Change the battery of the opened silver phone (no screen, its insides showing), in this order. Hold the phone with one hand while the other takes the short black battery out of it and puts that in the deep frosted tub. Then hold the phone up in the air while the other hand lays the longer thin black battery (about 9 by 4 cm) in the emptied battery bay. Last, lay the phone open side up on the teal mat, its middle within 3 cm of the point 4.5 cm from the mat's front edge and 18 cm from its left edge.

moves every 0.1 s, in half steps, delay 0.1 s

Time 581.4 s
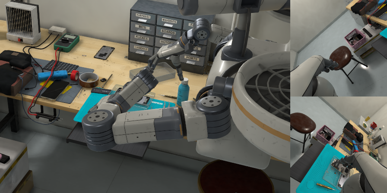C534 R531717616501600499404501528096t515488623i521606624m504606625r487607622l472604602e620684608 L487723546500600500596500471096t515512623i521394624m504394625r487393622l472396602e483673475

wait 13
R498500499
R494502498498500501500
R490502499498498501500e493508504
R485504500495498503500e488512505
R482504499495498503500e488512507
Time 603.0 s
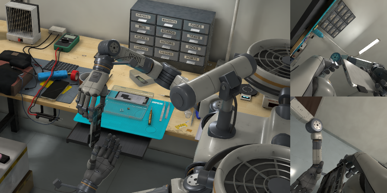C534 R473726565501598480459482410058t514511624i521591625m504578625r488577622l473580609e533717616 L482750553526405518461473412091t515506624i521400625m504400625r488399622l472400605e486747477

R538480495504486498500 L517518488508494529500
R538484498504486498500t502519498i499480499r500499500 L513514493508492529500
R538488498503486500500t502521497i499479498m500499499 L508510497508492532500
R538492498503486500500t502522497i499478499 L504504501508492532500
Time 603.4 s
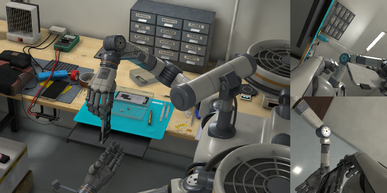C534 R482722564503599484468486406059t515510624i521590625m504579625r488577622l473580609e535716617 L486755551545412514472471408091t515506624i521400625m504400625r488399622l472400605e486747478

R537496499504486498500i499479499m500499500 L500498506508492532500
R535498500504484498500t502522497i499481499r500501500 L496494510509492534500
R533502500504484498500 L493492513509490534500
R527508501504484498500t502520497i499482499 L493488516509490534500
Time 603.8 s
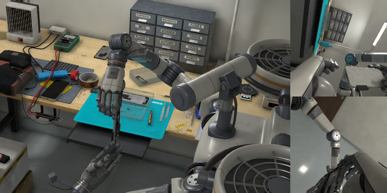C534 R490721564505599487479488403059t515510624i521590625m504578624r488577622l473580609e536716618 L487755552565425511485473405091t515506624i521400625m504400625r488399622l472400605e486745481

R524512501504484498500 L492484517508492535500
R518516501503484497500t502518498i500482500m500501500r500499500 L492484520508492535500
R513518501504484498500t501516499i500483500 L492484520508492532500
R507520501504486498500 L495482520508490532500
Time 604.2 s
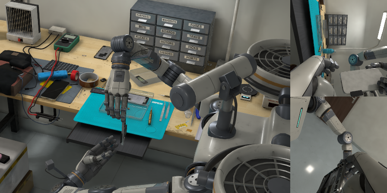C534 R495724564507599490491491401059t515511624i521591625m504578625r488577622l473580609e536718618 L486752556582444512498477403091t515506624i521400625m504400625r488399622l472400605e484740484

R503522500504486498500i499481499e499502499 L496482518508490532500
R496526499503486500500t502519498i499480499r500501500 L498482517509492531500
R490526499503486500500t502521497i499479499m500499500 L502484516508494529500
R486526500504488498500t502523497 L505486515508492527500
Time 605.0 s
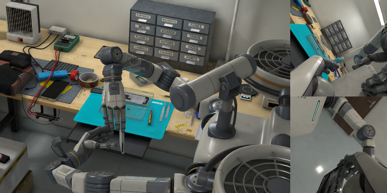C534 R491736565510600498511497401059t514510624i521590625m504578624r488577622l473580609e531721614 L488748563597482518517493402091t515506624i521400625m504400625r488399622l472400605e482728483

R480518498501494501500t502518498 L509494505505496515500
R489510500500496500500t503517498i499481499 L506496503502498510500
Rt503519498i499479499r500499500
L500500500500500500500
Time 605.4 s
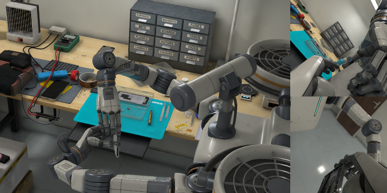C534 R488739564510600499515497401059t515510624i521590625m504579625r488578622l473580609e529722612 L489747564598491520520496402091t515506624i521400625m504400625r488399622l472400605e482725481

hold
Rt502521498m500499500r500501500 Lt500498500i500501500r500502500l500501501
L504500498500498497500t500493501i500503501m500502500
L507500496498496496500t500496500i500505500m500505500r500504500
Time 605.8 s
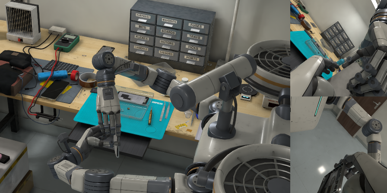C534 R488739564510600499515497401059t515510624i521590625m504578625r488577622l473580609e529722612 L489747564597490520520497402090t515505624i521400625m504400625r488400622l472400605e482725480

L504500496t500489501i500505501m500503500l500502501
Rt502520497i499481499r500499500 L503500497499498499500t500501500i500502500m500503500
R500500500 L501500499499500499500r500501500
L500500500i500500499
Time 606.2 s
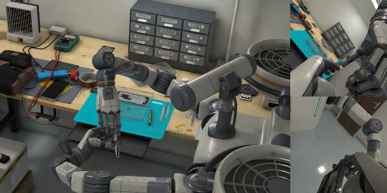C534 R488739564510600499515497401059t515510624i521590625m504578624r488577622l473580609e529722612 L490747563597488522522495403079t515499625i521405626m504404625r488403622l472403606e481725478

Rt502518498i499482499m500501500
Lt500496500i500503500m500506500r500506500l501505502
Lt500490500i500512500m500512500r500512500l501511503
Lt500490500m500512500r500512500
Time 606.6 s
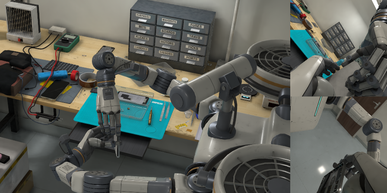C534 R488739564510600499515497401059t515510624i521590625m504578625r488577622l473580609e529722612 L490747563597488522521495402077t515499625i521407626m504408625r488407622l472406607e481725479

Lt500490500i500510500m500502500r500505500l500508501
Lt500495500i500501500m500501500r500501500l500502500
Rt502516498i499482500r500501500 Lt500480499i500507500m500504499r500502500
Lt501467496i500515499m500509499r500504500
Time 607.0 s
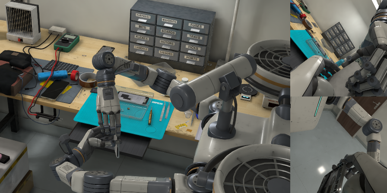C534 R488739564510600499515497401059t515511624i521591625m504579625r488577622l473580609e529722612 L490747564597488522521495402068t515495625i521413626m504412625r488413622l473416609e481725479

Lt502464495i499519499m500511499r500505500
Rt502517498i500480499r500499500 Lt502463493i499521498m500513498l500502500
hold
hold
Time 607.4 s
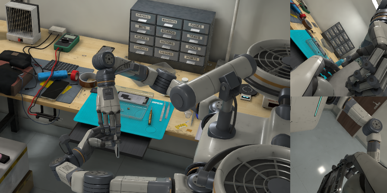C534 R488739564510600499515497401059t515510624i521591625m504579625r488577622l473580609e529722612 L490747563597488522521495402065t515493625i520413625m504413625r487412622l473417609e481725479

Rt502518498i499482500r500501500
hold
Rt501513499i500487500
Rt500504500i500495500r500499500
Rt500499500i500501500m500501500r500501500l500501500
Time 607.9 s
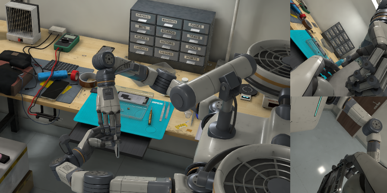C534 R488739564510600499515497401060t515510624i521591625m504579625r488578622l473580609e529722612 L490747563597488522521495402065t515493625i520413625m504413625r487413622l473417609e481725479

Rt500497500i500503500m500504500r500503500l500504500
Rt500495500i500505500m500506500r500505500l500504500
Rt500488500i500510500m500514501r500517500l500513497
Rt500491500i500505500m500512501l500512497
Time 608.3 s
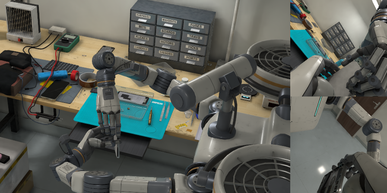C534 R488739564510600499515497401074t515504624i521598625m504586625r488585622l472587609e529722612 L490747563597488522521495402065t516493625i520413625m504413625r487413622l473417609e481725479

Ri500498500m500509500
R500498500t500494500i500499500m500509500r500509500l500507497
R500484500t500494500i500502500r500507500l500506498
R499468501m500505500l500503499
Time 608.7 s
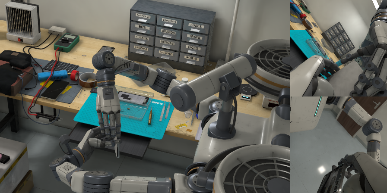C534 R488737565510600499515497401091t515494624i521600625m504599626r487600622l472599605e528721612 L490747563597488522521495402065t516493625i520413625m504413625r487413622l473417609e481725479

R499456501l500502499e498458496
R499448501e500452494
R499446504
R497456503
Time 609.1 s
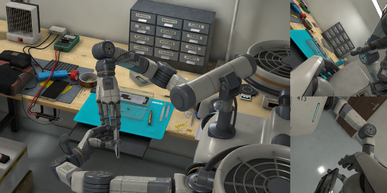C534 R487727565510600499515497401093t515492624i521601625m504601625r487601622l472600605e527712610 L490747563597488522521495402065t516493625i520413625m504413625r487413622l473417609e481725479

R499474501
hold
Lt500464493
hold
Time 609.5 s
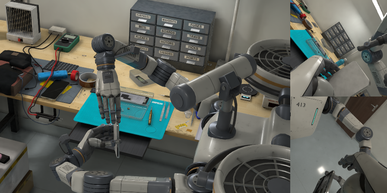C534 R487723565510600499515497401093t515492624i521601625m504601625r487601622l472600605e527711609 L490747563597488522521495402065t515493625i520413625m504413625r487413622l473417609e481725479

hold
Ri499501500m500494500r500499500
Rt501498500i498503500m500472493r500481499l500493503
Rt500497499i496504499m501450472r501451484l503468503
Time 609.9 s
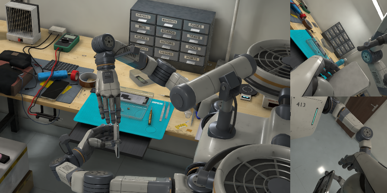C534 R487723565510600499515497401089t515492624i520602625m504590624r487596622l473598606e527711609 L490747563597488522521495402065t515493625i520413625m504413625r487413622l473417609e481725479

Rt500496499i495503499m502453457r502444459l507443483
Rm504474462r502463448l506450456
Rm502493481r501487462l504476454
Rm500499491r501499484l501496475
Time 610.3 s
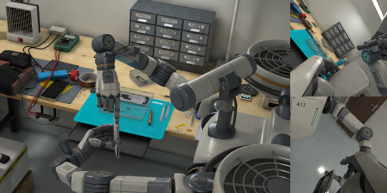C534 R487723565510600499515497401071t515488623i515605624m507544580r489540570l479538569e527711609 L490747563597488522521495402065t515493625i520413625m504413625r487413622l473417609e481725479

Ri500501500m500500494l500501491
Rt500510501i500495501l500501496
R497500503500506500500t500516501i500489502r500500499 L497500500503498494500
R493500507500510497500t500514499i500486500 L492500500507496487500
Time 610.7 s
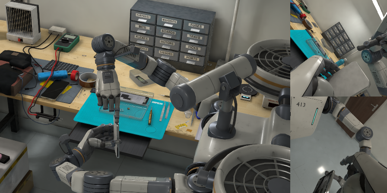C534 R487723566510600499513497401059t515497624i515599625m507544574r490540566l479539560e527711610 L490747564597487522522495403065t515493625i520413625m504413625r487413622l473417609e481725479

R492502509500514497500t500510494i500487495 L486500503509494479500
R489502509500518497500t501511487i500489489 L486502506512492473500
R488502513498522496500t501511485i501489484 L486502506513492471500
R486504515498524496500t501509488i501490488 L483500506516492471500
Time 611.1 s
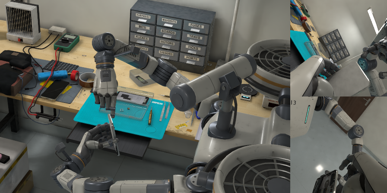C534 R485724568512599497500497400034t516513613i515581614m507544574r490540566l479539560e528711611 L487746565591467526527499404065t515493625i520413625m504413625r487413622l473417609e482734480

R486504515498524496500t499505497i500495498r500500499l500500499 L483498506516490468500
R486502515500524494500t500503498i500498498r500500501l501500500 L483500506515490470500
R486502515500526494500t500507498i500498499r500500499 L483500506515492470500
R486504517498526496500t501513495i501491495m500500497r500500497l500500498 L485500508516492468500
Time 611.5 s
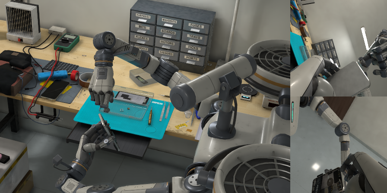C534 R482724571516599494481497402025t516520607i516575609m507544574r490540566l479539559e530711613 L482745566579444526533503406065t515493625i520413625m504413625r487413622l473417609e485743482

R486504517498524496500t500499499i500500499m500499500r500500501l500500501 L485500508515490467500
R486502515498524493500r500500501l500500501 L485500508513490468500
R486502515500524494500e512494508 L486500506515492470500
R485504516498526496500 L485500508516492468500t502464493
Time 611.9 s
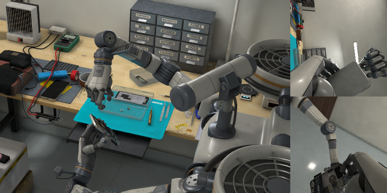C534 R479725574518598490463497407024t516520606i516574607m507543574r490540566l479539560e532711614 L478744568561424524541505409065t515493625i520413625m504413625r487413622l473417609e488750485

R486502515498526496500 L485498508515492470500
R486504515498524496500 L485498508515490470500
R486504515498524496500 L486498509516490468500
R488508516500526494500 L486498509516492468500
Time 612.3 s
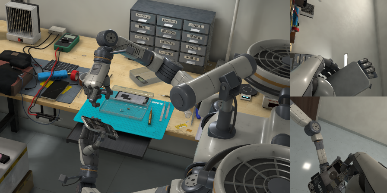C534 R476726578519597485446498416025t516519606i516575608m507543574r490540566l479539560e534712616 L474744569540410517548505413065t515493624i520413625m504413625r487413622l473417609e492757488

R489512514500526494500 L486496509515492470500
R489518512498524496500 L486496509515490470500
R490524510498524496500 L486496509515490470500
R492526509498524496500 L486496509515492470500
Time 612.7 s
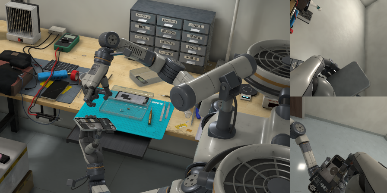C534 R473730580520596480431500428025t516519606i516575608m507543574r490540566l479539560e537714618 L470743571517402509555502417065t515493624i520413625m504413625r487413622l473417609e497761491

R493526507500520497500 L487496507515492470500
R496526507500518497500 L487496507513492471500
R496524504500516497500 L490496507509494479500
R496520504500512497500 L493496504507496484500
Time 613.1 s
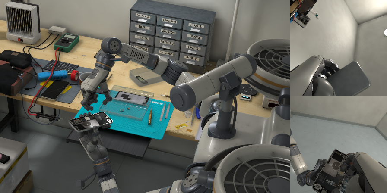C534 R472735582520595477421501438025t516519606i516575608m507543574r490540566l479539560e540716621 L466742572497400500560498420065t515493624i520413625m504413625r487413622l473417609e500764495

R499512501 L497498503505498491500
hold
hold
hold
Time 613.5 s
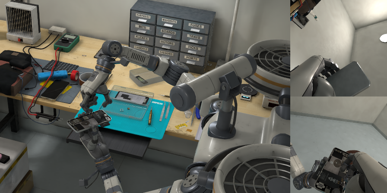C534 R472737582520595477420502440025t516519606i516575608m507543574r490540566l479539560e540717621 L466742572493400497561498421065t515493624i520413625m504413625r487413622l473417609e501765496

R500508497496500502500
R501516496493502504500
R503520494492502506500
R503518494495500506500
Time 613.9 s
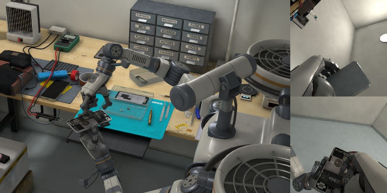C534 R472740581517595473419497441025t516519606i516575608m507543574r490540566l479539560e542720623 L466741572493400498561498420065t515493624i520413625m504413625r487413622l473417609e501765496

R501514499e511504505
R500512500e506500503
R499508499e504502501
R500506500
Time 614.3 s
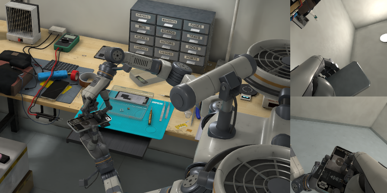C534 R472743580516595472420496441025t516519606i516575608m507543574r490540566l479539560e544721623 L466742572493400498561498420065t515493624i520413625m504413625r487413622l473417609e501765496

hold
R500502500t501505500i501494500
Rt501511500i501488500
Ri501488500
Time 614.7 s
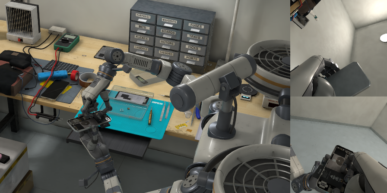C534 R472743580516595472420496441018t517523606i517569608m507543574r490540566l479539560e544721623 L466741572494400498561498420065t515493624i520413625m504413625r487413622l473417609e501765495

Rt501507500i500501500
Rt500497499i501497498
Rt500502497i502492495m500500498r500500498l500500498
Rt500506497i502487495m500500497r500500497 L500498500
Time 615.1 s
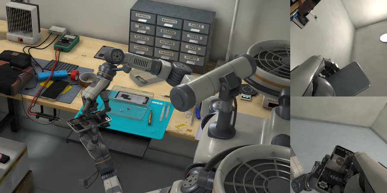C534 R472743580516595472420496441017t517523606i518568607m507543573r490540565l479539559e544721623 L466742572494400498561498420065t515493624i520413625m503413625r487413622l473417609e501765496

Rt500509497m500500497r500500497l501500497
Rt501511496i502487496m500500497r500500497
Rm500500497r500500497l501501497
Rm500500497r500500497
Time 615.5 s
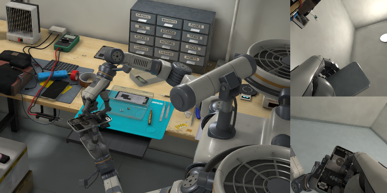C534 R472743580516595472420496441017t517524607i518568608m507543569r490540562l479540556e544721623 L466742572493400498561498420065t515493624i520413625m503413625r487413622l473417609e501765496

Rt500511495m500500497r500500497l500500498
Rm500500497r500501497l500500498
hold
R501500501m500500497r500501498l500501498
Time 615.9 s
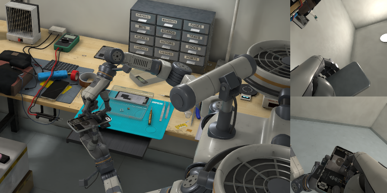C534 R472743580516595472420496441017t517524607i518568608m507543566r491541558l479540553e544721623 L466742572493400498561498420065t515493624i520413625m503413625r487413622l473417609e501765496

R500496503
R497496506 Lt500464494i501521498m501513498
R495496511i502486494m500501499r499501499l500501499
R492498514
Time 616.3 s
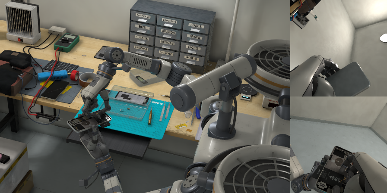C534 R472742582516595472420496441017t517524607i518568609m507543563r490541557l478541552e543720623 L466742572493400498561498420065t513493624i521413625m504413625r487412622l473417609e501765496

R492498514
R490498513m500501500r500502499 Lt504463493
R490496513
R489486517 Lt505463493i499520498
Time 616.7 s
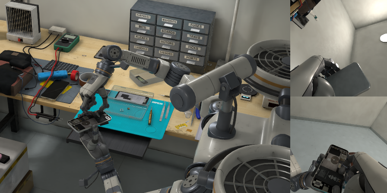C534 R470742584516595472420496441017t518524607i518568609m507545563r490543556l478542551e542720622 L466742572493400498561498421065t512493624i522414625m504413625r487412622l473417609e501765496

R489474520
R489462523
R491454527t501507499i501493498
R495456526i500496500
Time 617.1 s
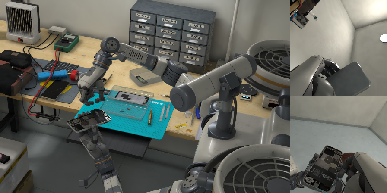C534 R467734590516595472419496441000t518535603i520554603m507545563r490543556l478542551e538716620 L465741572493400497561498421065t515493624i521413625m504413625r487413622l473417609e501765495

R499468518t500497504i498507505m500499511r500497510l501497509
R500484508t499494504m500499508r500497507l501498506
Rt499497502
Rm500500502r500500502l500500502
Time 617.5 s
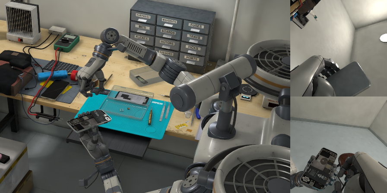C534 R467730592516595472419496441005t517532606i518560608m507544571r490540563l479539557e537714619 L466741572493400497561498420065t516493624i521413625m504413625r487413622l473417609e501765495

R500502497t500492500i499509500m500500502r500500502
R505510489499502499500t499486501i498514500r500500502
R508518480m499500502r500500502l500500501
R509524473496504499500t499493500
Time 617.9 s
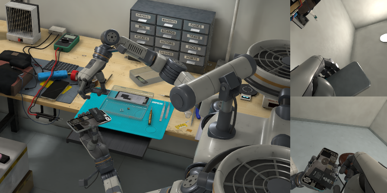C534 R468732590516594471419496442022t517521607i516573608m506544573r490540565l479539559e538715620 L466741572493400498561498420065t516493624i521413625m504413625r487413622l473417609e501765495

R510528469496504496500m500500501
R511530471497504497500
R509528476499504499500
R507526484
